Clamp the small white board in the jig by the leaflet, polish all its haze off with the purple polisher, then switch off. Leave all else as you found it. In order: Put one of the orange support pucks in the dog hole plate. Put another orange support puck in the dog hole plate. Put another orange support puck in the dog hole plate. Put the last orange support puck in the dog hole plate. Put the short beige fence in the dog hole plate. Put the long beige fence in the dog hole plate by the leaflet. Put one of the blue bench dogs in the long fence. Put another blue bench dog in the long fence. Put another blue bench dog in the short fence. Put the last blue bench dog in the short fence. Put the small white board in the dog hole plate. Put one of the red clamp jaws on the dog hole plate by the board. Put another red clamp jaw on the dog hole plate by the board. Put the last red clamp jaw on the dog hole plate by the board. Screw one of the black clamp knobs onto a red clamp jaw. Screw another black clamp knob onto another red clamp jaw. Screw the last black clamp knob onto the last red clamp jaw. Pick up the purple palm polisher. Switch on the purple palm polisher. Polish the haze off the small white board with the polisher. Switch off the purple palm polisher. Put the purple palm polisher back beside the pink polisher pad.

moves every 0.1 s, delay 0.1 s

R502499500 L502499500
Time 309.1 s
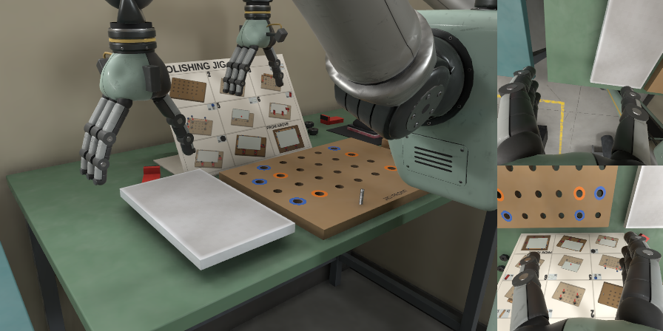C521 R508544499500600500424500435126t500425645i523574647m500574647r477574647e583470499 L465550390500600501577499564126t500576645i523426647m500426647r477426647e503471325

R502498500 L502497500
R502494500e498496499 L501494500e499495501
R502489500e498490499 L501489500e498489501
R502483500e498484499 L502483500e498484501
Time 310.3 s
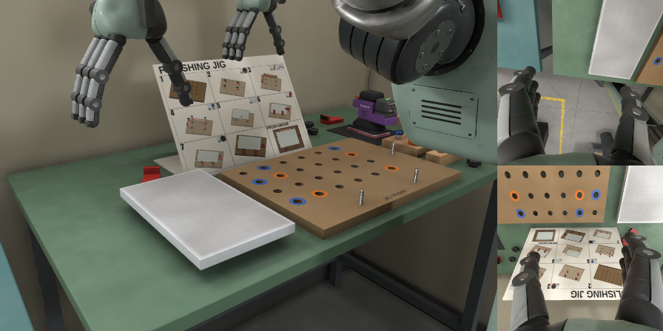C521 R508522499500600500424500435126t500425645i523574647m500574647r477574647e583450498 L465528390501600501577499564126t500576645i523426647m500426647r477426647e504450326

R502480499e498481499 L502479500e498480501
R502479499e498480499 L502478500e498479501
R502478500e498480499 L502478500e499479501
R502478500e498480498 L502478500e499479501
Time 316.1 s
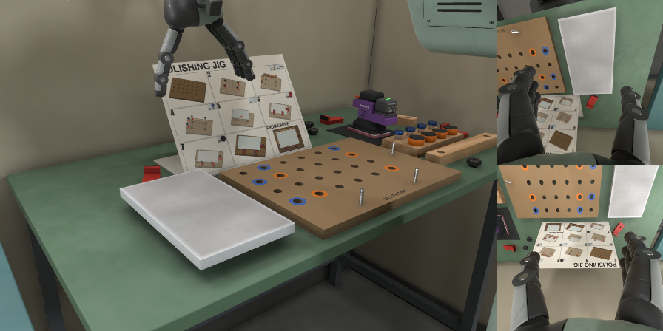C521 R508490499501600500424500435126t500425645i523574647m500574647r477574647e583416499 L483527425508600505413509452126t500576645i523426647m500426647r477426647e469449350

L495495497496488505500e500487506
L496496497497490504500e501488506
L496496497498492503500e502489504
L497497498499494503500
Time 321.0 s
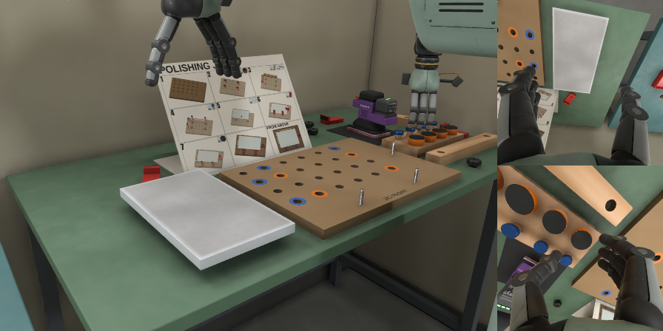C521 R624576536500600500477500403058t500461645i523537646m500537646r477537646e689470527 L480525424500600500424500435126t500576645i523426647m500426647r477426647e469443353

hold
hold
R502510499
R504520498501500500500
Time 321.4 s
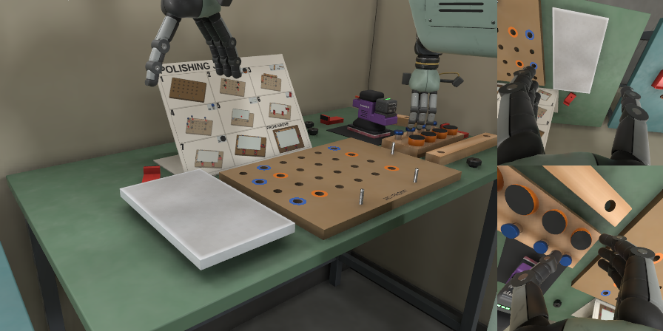C521 R624578535500600500477500403058t500461645i523537646m500537646r477537646e688470527 L480525424500600500424500435126t500576645i523426647m500426647r477426647e469443353

R504522498
R502520499
R501516499
R500512499e495507502
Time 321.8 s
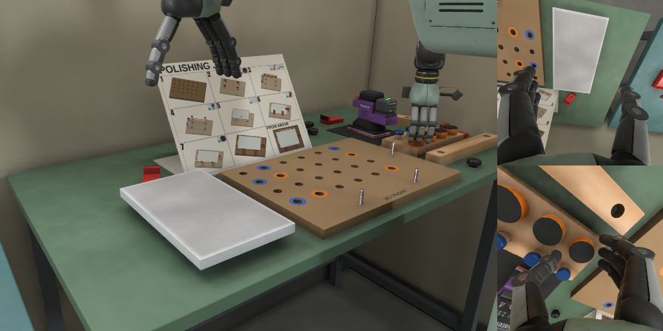C521 R625587535500600500477500403058t500461645i523537646m500537646r477537646e686472528 L480525424500600500424500435126t500576645i523426647m500426647r477426647e469443353

R500506499
hold
hold
hold
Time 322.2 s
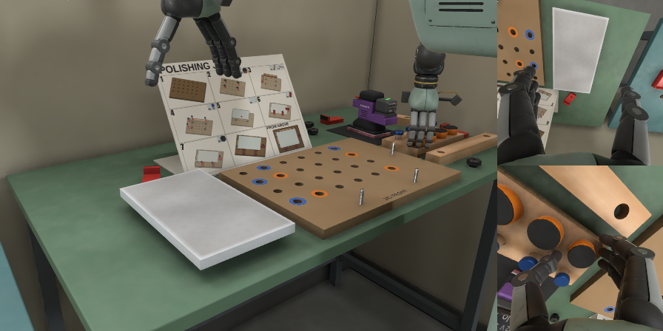C521 R625589535500600500477500403057t500462645i523537646m500536646r477536646e686474529 L480525424500600500424500435126t500576645i523426647m500426647r477426647e469443353

Rt500503500i500497500m500497500r500497500
Rt500507500i500493500m500493500r500493500
Rt500510500i500490500m500490500r500490500
Rt500512500i500488500m500488500r500488500
R501500499t500509500i500493500m500493500r500493500
Rt500504499i500499500m500498500r500499500
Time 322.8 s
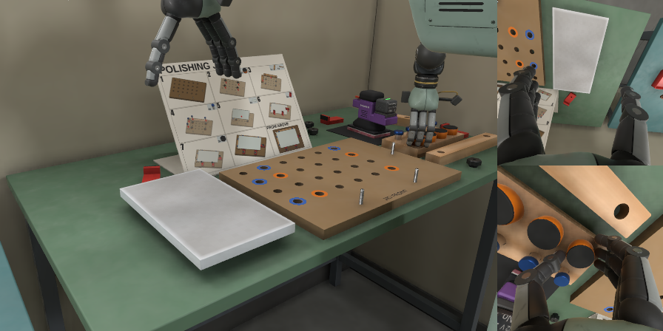C521 R625589535500600500477500403040t500471645i523526646m500528647r477525646e686474528 L480525424500600500424500435126t500576645i523426647m500426647r477426647e469443353

Rt500510497i500498499m500494498r500498499
Rt500518494i500494498m500490497r500494498
Rt500518494m500488497
Rt500519494i500491498m500483496r500491498
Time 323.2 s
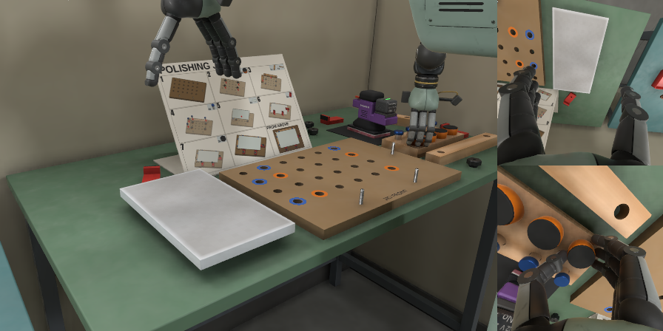C521 R625589535500600500477500403038t500475644i523523645m500531647r477522645e686474528 L480525424500600500424500435126t500576645i523426647m500426647r477426647e469443353

Rm500479495r500492498
Rm500478495r500492498
Rt500517494
R500490499t500518494
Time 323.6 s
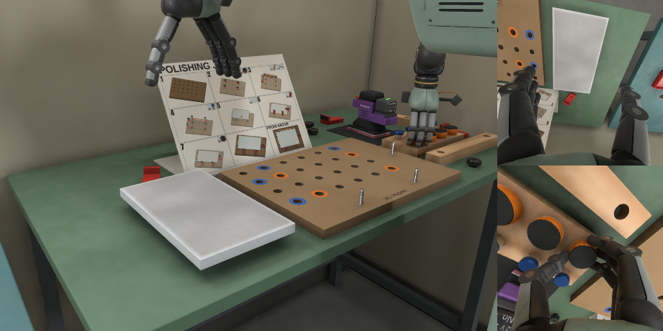C521 R625588535500600500477500403037t500475644i523518645m500530647r477520645e686474528 L480525424500600500424500435126t500576645i523426647m500426647r477426647e469443353

R500474500500498500500
R492465495500495500500
R477467485500490500500
R461478477500487499500
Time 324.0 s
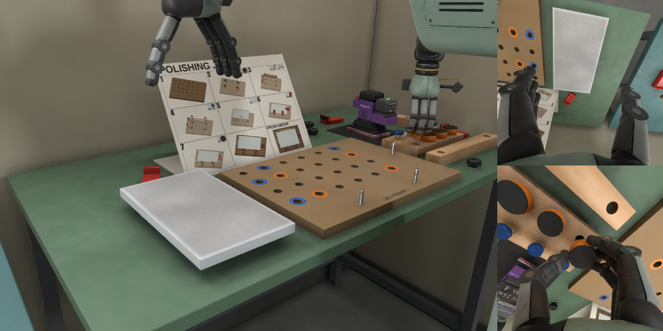C521 R619575531499600500487500401037t500475644i523518645m500530647r477520645e686471528 L481524424500600500424500435126t500576645i523426647m500426647r477426647e469443353

R450490473500487499500
R445498471500488500500e437496529
R444500470500488500500
R446499469500487500500
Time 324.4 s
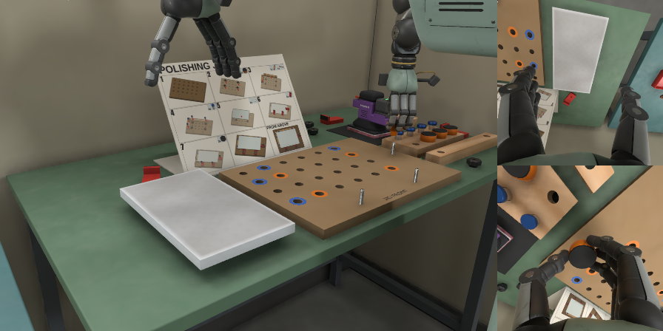C521 R598574521500600501503501400037t500475644i523518645m500530647r477520645e660470540 L480525424500600499424500435126t500576645i523426647m500426647r477426647e469443353

R447499468500487500500
R446498468500488500500
R446498469500488501500e430501498
R446499470500488501500
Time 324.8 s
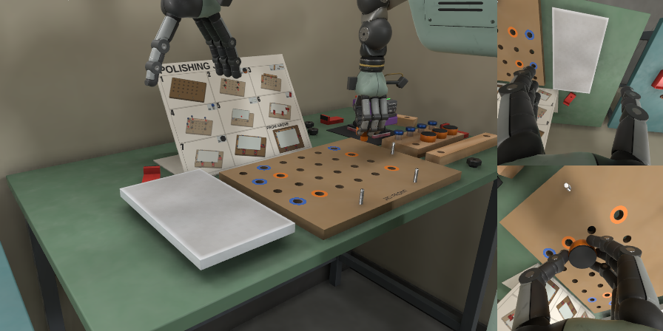C521 R574574507500600501522501403037t500475644i523518645m500530647r477520645e630471543 L480525424500600500424500436126t500576645i523426647m500426647r477426647e469443353

R446499470499488500500
R446501469499487500500
R447504470500487501500
R447507470500488501500e444505474
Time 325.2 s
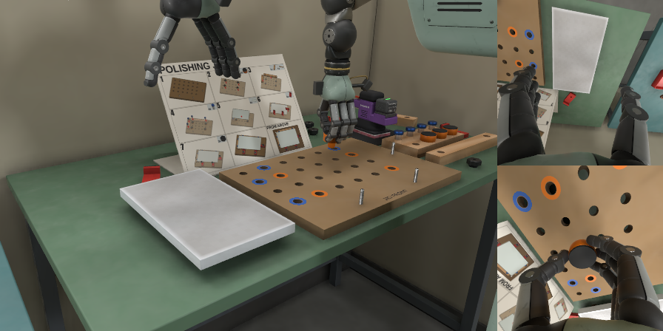C521 R550575494500600500540500409037t500475644i523518645m500530647r477520645e602474535 L480525424500600500424500435126t500576645i523426647m500426647r477426647e469443353

R450510471500488501500
R456511475500489501500
R464512479500491501500
R472510484500493501500
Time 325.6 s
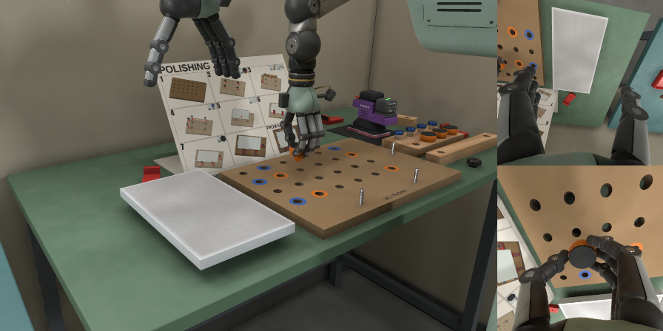C521 R530580483500600500554500416037t500475644i523518645m500530647r477520645e583477523 L480525423500600500424500435126t500576645i523426647m500426647r477426647e469443353

R480507488500495501500
R487504492500497501500
R495502497500498500500
R499501499
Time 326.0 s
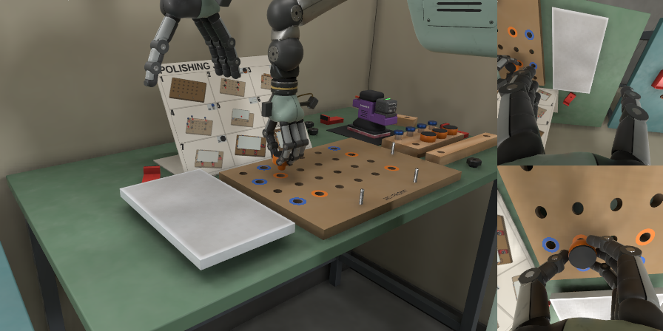C521 R523583480500600500559500420037t500475644i523518645m500530647r477520645e577479518 L480525423500600500424500436126t500576645i523426647m500426647r477426647e469443353

hold
hold
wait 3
R503499501
hold
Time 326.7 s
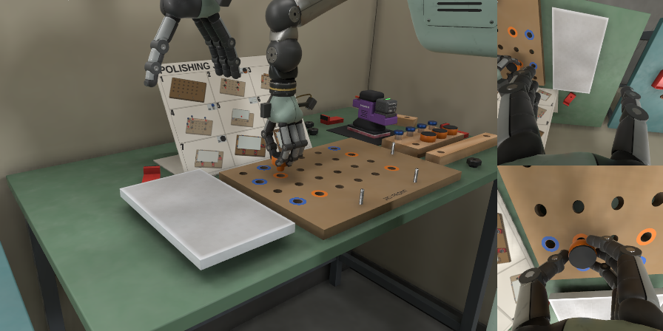C521 R523583480500600500559500420037t500475644i523518645m500530647r477520645e577479518 L480525423500600500424500435126t500576645i523426647m500426647r477426647e469443353

hold
hold
hold
R502501500
R502503501501500500500
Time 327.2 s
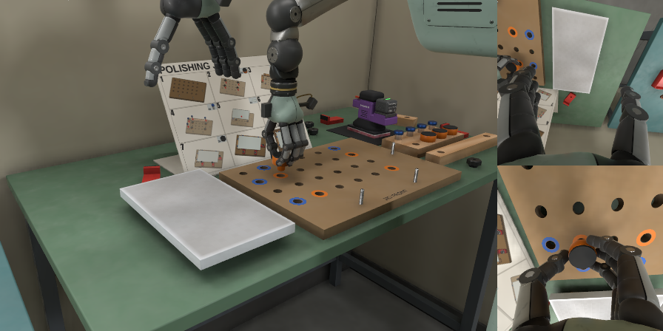C521 R523583480500600500559500419037t500475644i523518645m500530647r477520645e578479518 L480525423500600500424500435126t500576645i523426647m500426647r477426647e469443353

R502504501501500499500
R502504500
R502503500
R501503501
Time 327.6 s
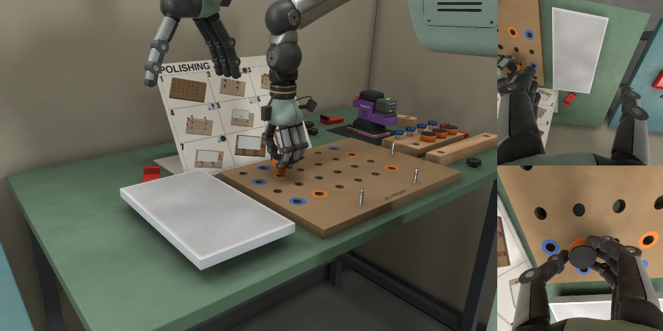C521 R523585481501600501559500419037t500475644i523518645m500530647r477520645e577480517 L480525423500600500424500435126t500576645i523426647m500426647r477426647e469443353

R501502500t500517495m500478494
R501502499
R501501499
R501502499
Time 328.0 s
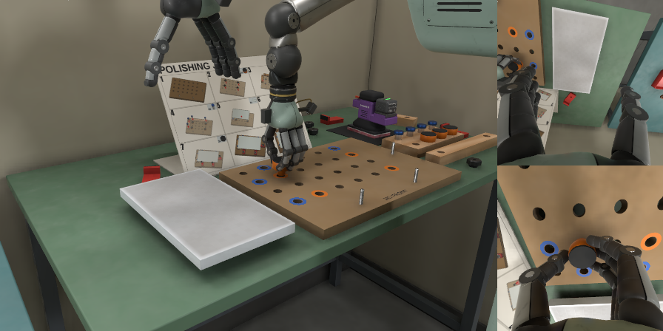C521 R523586481501600501559500419038t500475644i523518645m500530647r477520645e577481517 L480525424500600500424500435126t500576645i523426647m500426647r477426647e469443353

R501502500
R501503500
R502504500
R502505500
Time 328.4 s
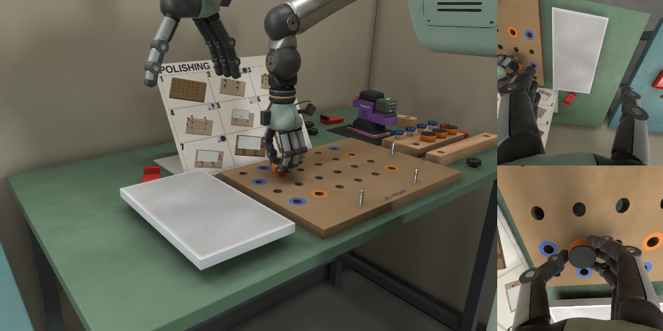C521 R523588480501600501559500420037t500475644i523518645m500530647r477520645e577482516 L480525423500600500424500435126t500576645i523426647m500426647r477426647e469443353

R502504500
R502503500
R502503501
R502504501
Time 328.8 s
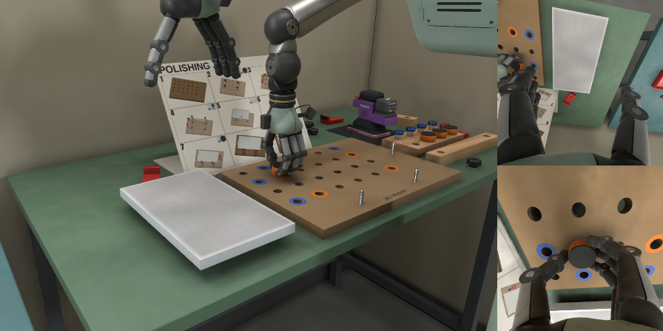C521 R523590480501600501559500420038t500475644i523518645m500530647r477520645e577483516 L480525423500600500424500435126t500576645i523426647m500426647r477426647e469443353

R502504500
R502503500
Rt500518494i500498500
hold
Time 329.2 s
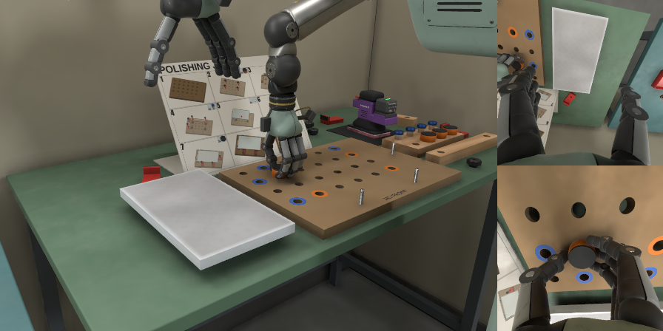C521 R523591480501600500559500419037t500475645i523518645m500530647r477519645e577484516 L480525423500600500424500435126t500576645i523426647m500426647r477426647e469443353

hold
R501499500
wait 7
Rt500513496i500499499m500485496r500496499
Rt500504499i500499500m500495499r500499500
Rt500499500i500501500m500501500r500501500
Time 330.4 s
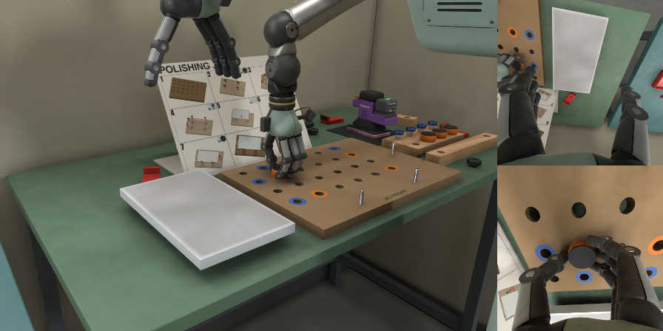C521 R523591480501600501559500420038t500474645i523518645m500530647r477520645e576484516 L480525423500600500424500435126t500576645i523426647m500426647r477426647e469443353

hold
Rt500499500i500501500m500501500r500501500
Ri500502500r500501500
Rt500497500i500504500m500503500r500504500
Rt500492500i500513501m500507500r500511501
Rt500488500i500519501m500510500r500516501
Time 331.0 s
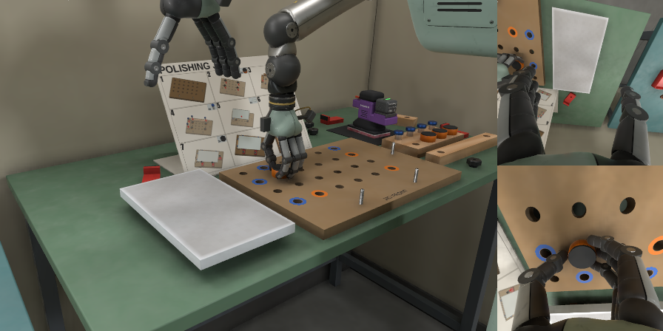C521 R523591480501600501559500420044t500472645i523521645m500533647r477523645e576484516 L480525423500600500424500435126t500576645i523426647m500426647r477426647e469443353

Rt500491500i500514501m500506500r500512501
Rt500495500i500507501m500502500
Rr500502500
R502496500m500499500
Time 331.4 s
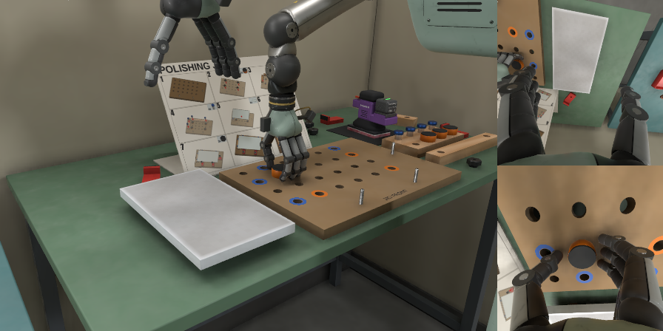C521 R523591480501600501559500420060t500463645i523536646m500540647r477536646e576484516 L480525423500600500424500435126t500576645i523426647m500426647r477426647e469443353

R502486500m500498500
R502477500
R502473500m500497500
R502473500500500499500
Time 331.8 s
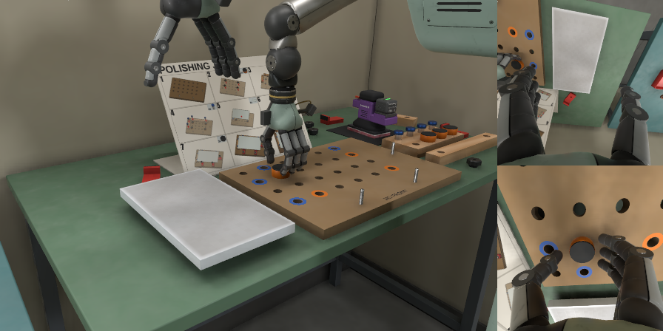C521 R523584480501600501559500420058t500463645i523536647m500539647r477536646e577479518 L480525424500600500424500435126t500576645i523426647m500426647r477426647e469443353

R501477500
R501483500e497483499
R502490500e496484498
R501495500e498489498
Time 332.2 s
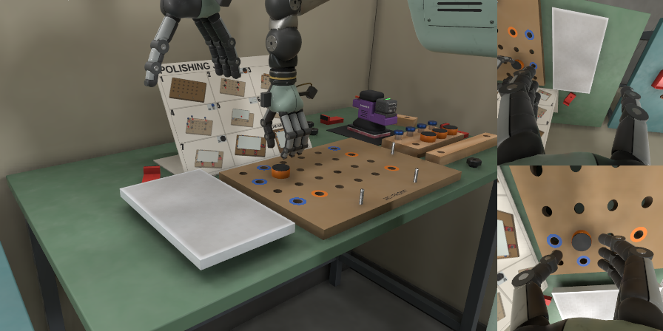C521 R523575481502600501559500420056t500463645i523536647m500537647r477536646e577472518 L480525423500600500424500435126t500576645i523426647m500426647r477426647e469443353

hold
hold
hold
B498500499
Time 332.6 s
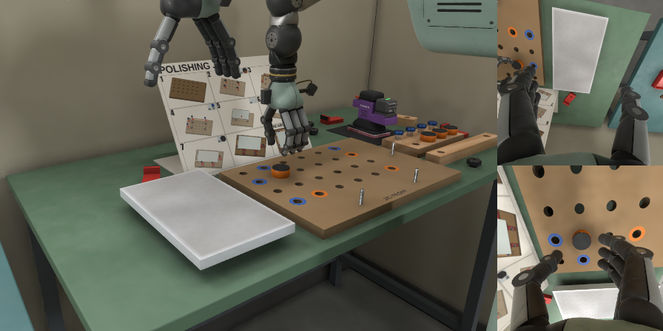C521 R523575481502600501559500420056t500463645i523536647m500537647r477536646e577471518 L480525424500600500424500435126t500576645i523426647m500426647r477426647e469443353

B489501495
R502498499 B474503487
B462505481
B459505480
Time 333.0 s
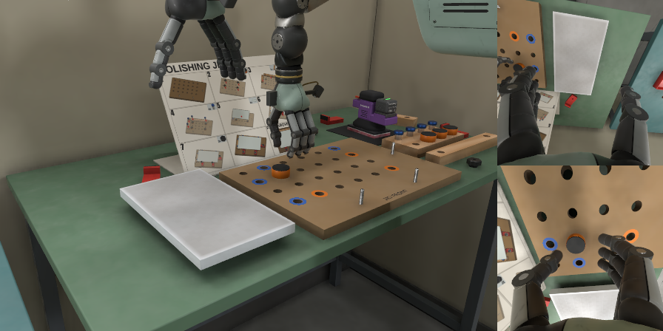C521 R533575474502600500556499417056t500463645i523536647m500537647r477536646e586471510 L487525419500600499421500439126t500576645i523426647m500426647r477426647e473443349

B467503485
B482502492
hold
hold
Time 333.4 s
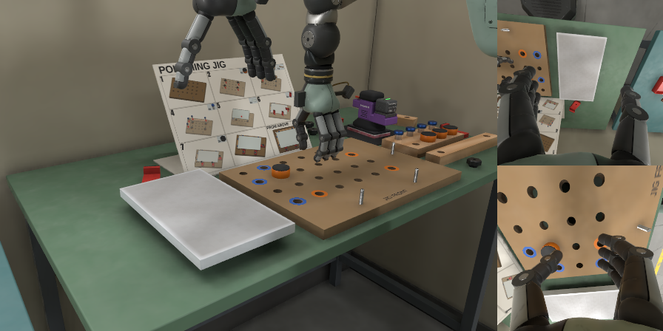C521 R540574468501600501554500416056t500463645i523536647m500537647r477536646e594471503 L493524414500600500420500440126t500576645i523426647m500426647r477426647e477443346

hold
hold
hold
hold
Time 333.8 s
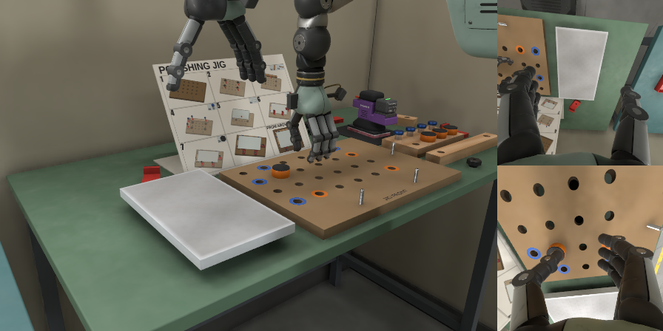C521 R538575470502600500554499416056t500463645i523536647m500537647r477536646e594471504 L491525416500600500420500441126t500576645i523426647m500426647r477426647e476443345

hold
hold
hold
R515500512500503500500t500499500i500501500r500501500
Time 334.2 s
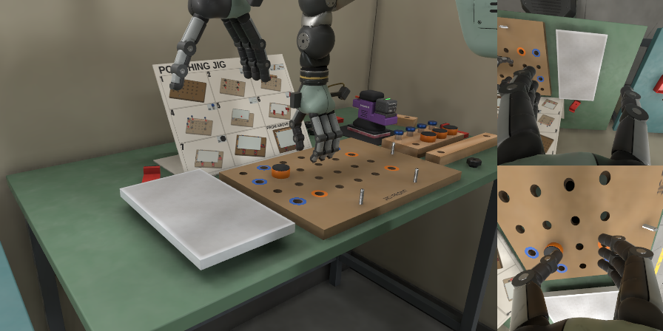C521 R538575470502600500554499416056t500463645i523536647m500537647r477536646e594471503 L491525416500600500420500440126t500576645i523426647m500426647r477426647e476443346

R533499523500507501500
R546499532500510501500
R552499538500512500500
R554500541500513500500e554496528 Le500499501
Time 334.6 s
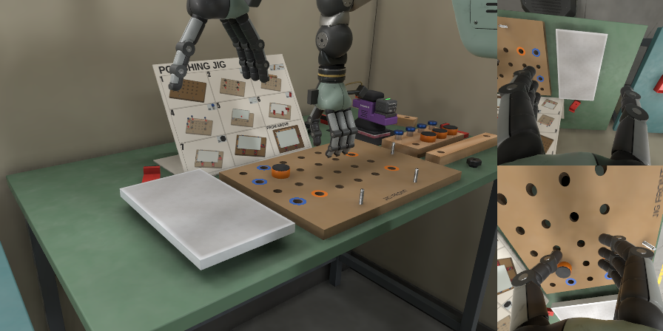C521 R555575483501600501542500409057t500462645i523537647m500537647r477537646e611471515 L492525415500600500420500441126t500576645i523426647m500426647r477426647e476443345

R552501540500512500500e557496523
R553501539500512500500e559496519
R552500538500512500500
R554500540500512500500
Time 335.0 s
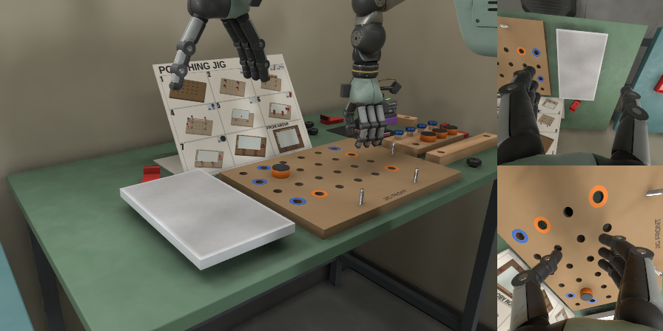C521 R580576502501600500522500403057t500462645i523537647m500537647r477537646e637469524 L491525416500600500420500440126t500576645i523426647m500426647r477426647e476442345

R554500540500512500500
R554500540500513500500
R553500540500513500500e557496496
R552500539500512500500e552497492
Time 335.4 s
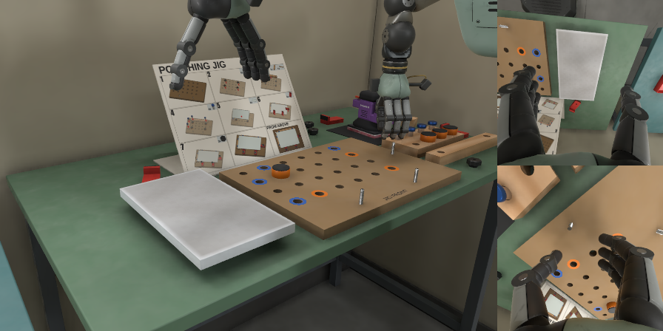C521 R604576520500600500503500400057t500462645i523537647m500537647r477537646e665468524 L492525416500600500420500440126t500576645i523426647m500426647r477426647e476443345

R552500539500512500500e549498489
R552500538500512500500e544499487
R549500537501511500500e538500487
R544500532501510500500e531501488
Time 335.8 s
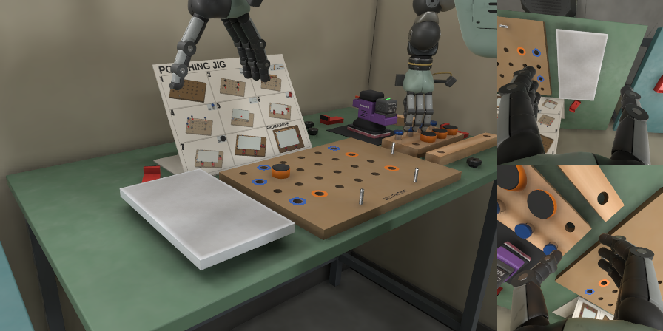C521 R625576536500600500486500401057t500462645i523537647m500537647r477537646e685467518 L492525416500600500420500440126t500576645i523426647m500426647r477426647e476443345

R536500526500509500500e522501491
R527500520500507500500e514500494
R519500514500504500500
R510499507501502500500
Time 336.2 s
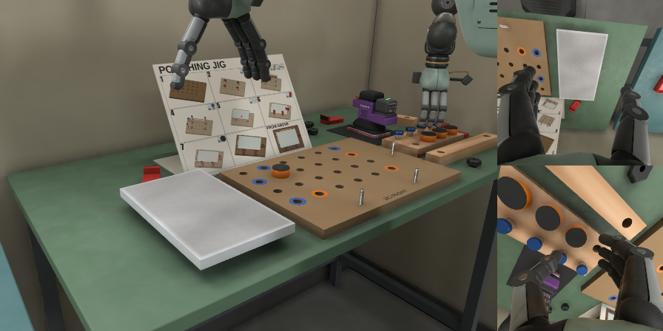C521 R636577544500600499478499403057t500462645i523537647m500537647r477537646e693468515 L492525416500600500420500440126t500576645i523426647m500426647r477426647e476442345

R504499502
R501499500500501500500
hold
hold
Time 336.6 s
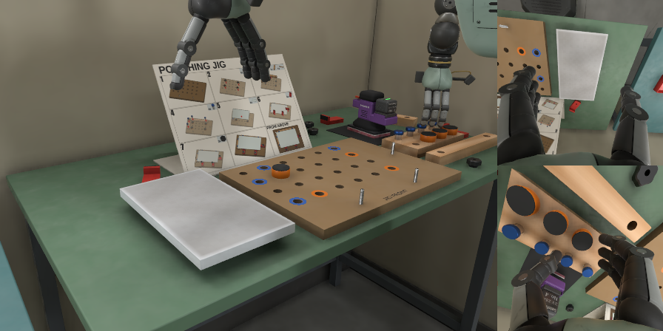C521 R637577545500600500477499403057t500462645i523537647m500537647r477537646e693468514 L492525416500600500420500440126t500576645i523426647m500426647r477426647e476442345

hold
hold
hold
R500499497
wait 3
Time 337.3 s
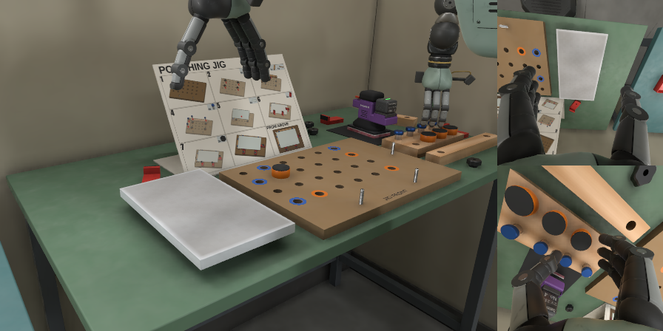C521 R636577544500600500477500403057t500462645i523537647m500537647r477537646e693468514 L492525416500600500420500440126t500576645i523426647m500426647r477426647e476442345

R501510498
R502520497501499500500
R502522498
R501518499
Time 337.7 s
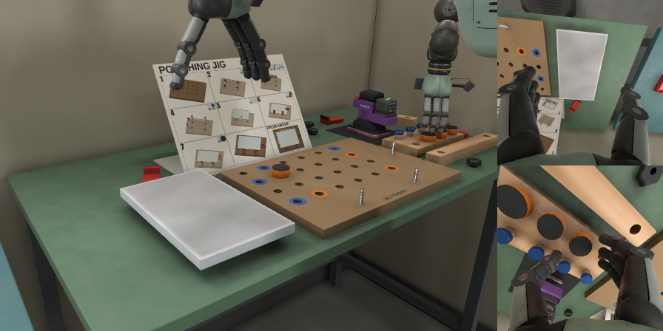C521 R637583544500600500477500403057t500462645i523537647m500537647r477537646e692470515 L492525416500600500420500440126t500576645i523426647m500426647r477426647e476442345

R501515499
R501512499
R500506499
R500501499
